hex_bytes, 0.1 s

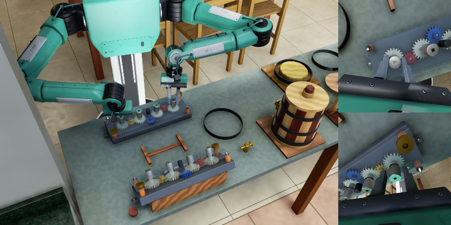R -206 1009 914, -1 95 32, -100 0 -3, 35. L 13 1009 1017, -2 95 -31, -100 0 6, 24. Base. Camera 1092, 0 73 68, 100 1 0

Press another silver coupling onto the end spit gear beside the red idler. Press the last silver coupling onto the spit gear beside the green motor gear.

800800800800800800A14800800800800800800FFF800800800
